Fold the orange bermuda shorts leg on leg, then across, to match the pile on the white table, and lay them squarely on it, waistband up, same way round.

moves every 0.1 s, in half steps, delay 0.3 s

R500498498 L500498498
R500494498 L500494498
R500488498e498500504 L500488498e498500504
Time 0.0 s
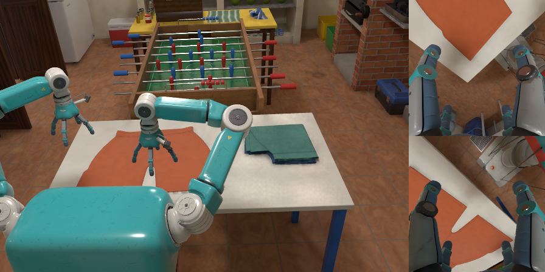C534 R448698510501600499400501503126t500427623i572500623m500572623r428500623e518656500 L368683539500600500600500498126t500573623i573500623m500427623r427500623e312645496

R500480496e499498508 L502478496e497498508
R500472498e498490506 L500472496e497490508
R500466498e498480504 L500466498e498480506
R500458498e498472504 L500458498e500474506
R500450498e496468502 L500450498e500470506
R500444498e496466502 L500444498e502466504
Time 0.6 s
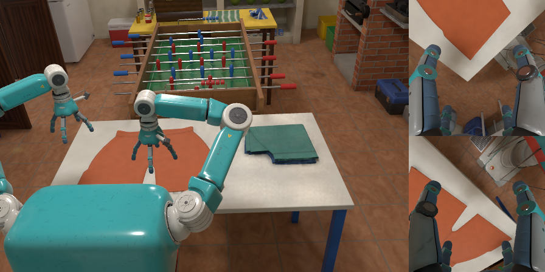C534 R448694510501600499400501503126t500427623i572500623m500572623r428500623e517655501 L368679539500600500600500498126t500573623i573500623m500427623r427500623e312644497

R500448498e496464500 L500448498e502466504
R500454498e498464500 L502454498e502466502
R500458498e498466500 L500458498e500466502
R500458498e498466500 L500456498e500466502
R500456498e498466500 L500456498e500466502
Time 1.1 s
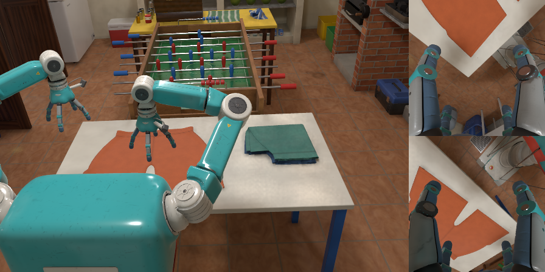C534 R448682510501600499400501503126t500427623i572500623m500572623r428500623e517646502 L368667539500600500600500498126t500573623i573500623m500427623r427500623e313635499

R500458498e498466500 L500458498e500466502
R500460498e500466500 L500460498e500466502
R500456498e498464500 L500456498e500466502
R500456498e498464500 L500456498e500466502
R500458498e500466502 L502458498e500466502
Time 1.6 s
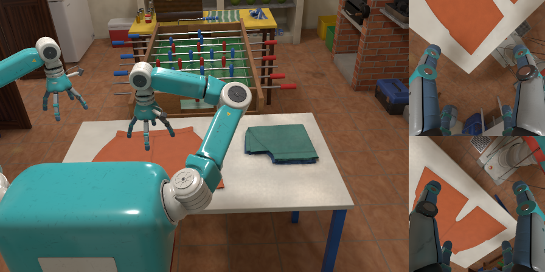C534 R448670510500600499400500503126t500427623i572500623m500572623r428500623e516636502 L368656539500600500600500498126t500573623i573500623m500427623r427500623e313626499

R500456498e498464502 L502458498e500464502
R500456498e500464502 L500456498e500462502
R500456498e500462500 L500454498e500462502
R500458498e500464500 L500456498e500464502
R500456498e498464502 L500456498e500466502
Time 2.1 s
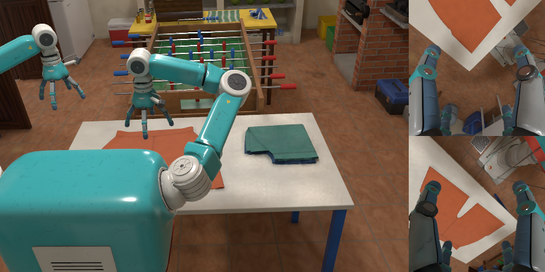C534 R448659510500600499400500503126t500427623i572500623m500572623r428500623e516627502 L368645539500600500600500498126t500573623i573500623m500427623r427500623e313616500

R500458498e498466502 L500458498e500466502
R500456498e498464502 L500456498e500466502
R502458498e500466502 L500460498e500466502
R502458498e500466502 L500460498e500466502
R500460498e498466502 L500458498e500466504
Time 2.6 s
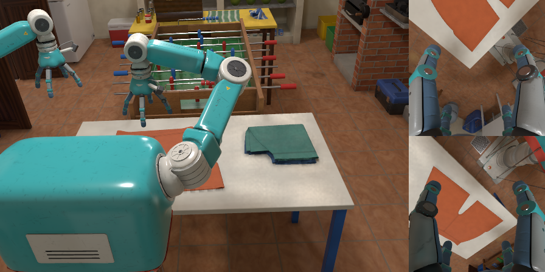C534 R448648510500600499400501503126t500427623i572500623m500572623r428500623e515617502 L368633539500600500600500498126t500573623i573500623m500427623r427500623e314606500

R500458498e498464502 L500456498e500466504
R500456498e498464502 L500456498e500464504
R500456496e498464502 L500456496e500464504
R500454496e498464502 L500454496e500464504
R500456498e496464502 L500456498e500466504
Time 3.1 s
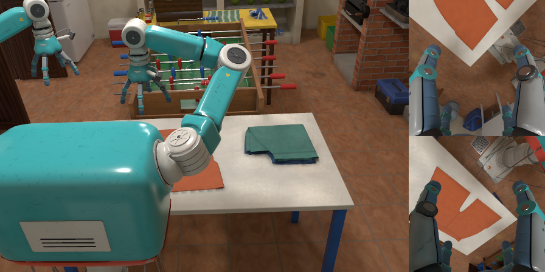C534 R448638510500600499400500503126t500427623i572500623m500572623r428500623e515607503 L368623539500600500600500498126t500573623i573500623m500427623r427500623e314597501

R500460498e498468504 L500460498e500468506
R500466498e500470504 L500466498e498470506
R500474498e500478504 L500474498e498478504
R500484498e498490504 L502484498e500492504
Le500502504
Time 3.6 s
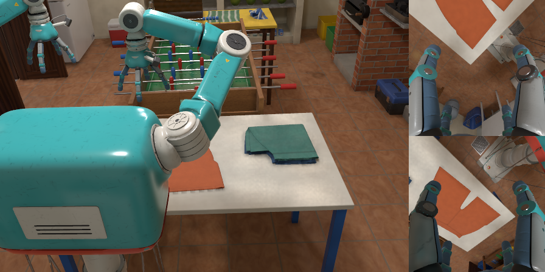C534 R448626510501600499400501503126t500427623i572500623m500572623r428500623e515597504 L368612539500600500600500498126t500573623i573500623m500427623r427500623e314587502

L500494498
hold
hold
hold
E494509
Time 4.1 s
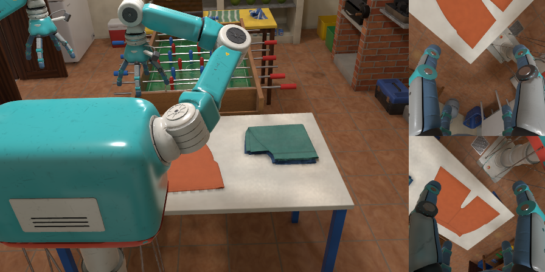C534 R448623510500600499400500503126t500427623i572500623m500572623r428500623e515595504 L368608539500600500600500498126t500573623i573500623m500427623r427500623e314585503

E476533
E454563
E439584
E438585
E454563
hold
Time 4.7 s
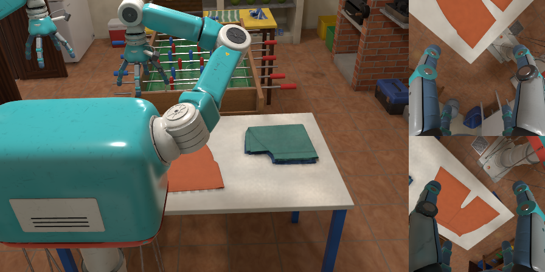C534 R448623510500600499400500503126t500427623i572500623m500572623r428500623e514595504 L368608539500600500600500498126t500573623i573500623m500427623r427500623e314585503

hold
hold
hold
hold
hold
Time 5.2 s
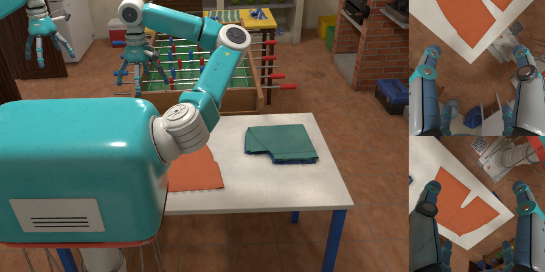C534 R448623510500600499400500503126t500427623i572500623m500572623r428500623e514595504 L368608539500600500600500498126t500573623i573500623m500427623r427500623e314585503

hold
E508512
E524538
E542567
E553585
E551581
E535556
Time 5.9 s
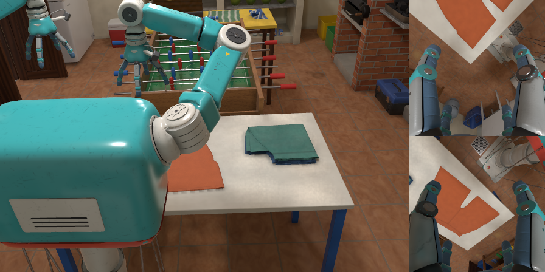C534 R448623510500600499400500503126t500427623i572500623m500572623r428500623e514595504 L368608539500600500600500498126t500573623i573500623m500427623r427500623e314585503

hold
hold
hold
hold
hold
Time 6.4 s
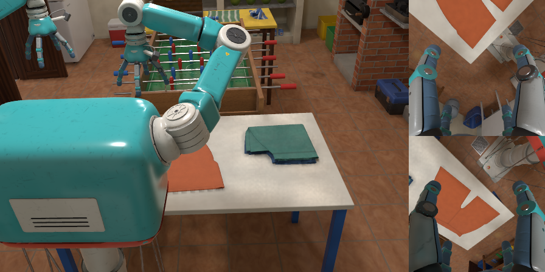C534 R448623510500600499400500503126t500427623i572500623m500572623r428500623e514595504 L368608539500600500600500498126t500573623i573500623m500427623r427500623e314585503

hold
E500499
E495484
E487455
E477424
E471403
E471403
E477424
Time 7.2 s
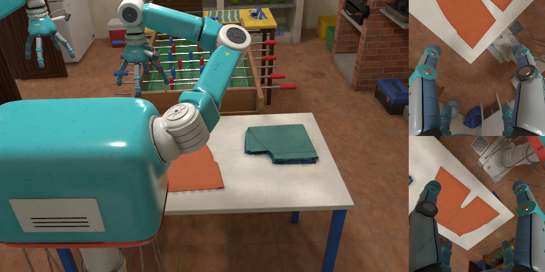C534 R448623510500600499400500503126t500427623i572500623m500572623r428500623e514595504 L368608539500600500600500498126t500573623i573500623m500427623r427500623e314585503

hold
hold
hold
hold
hold
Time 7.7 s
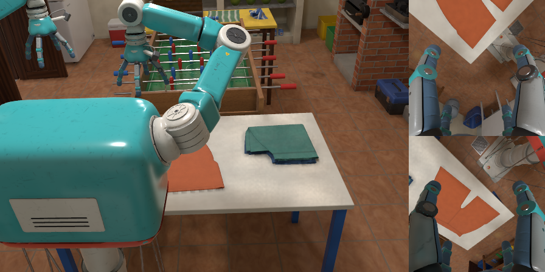C534 R448623510500600499400500503126t500427623i572500623m500572623r428500623e514595504 L368608539500600500600500498126t500573623i573500623m500427623r427500623e314585503

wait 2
B501500497
B506500488
B512500473
R502498501 B519499457
L506500505 B525498444
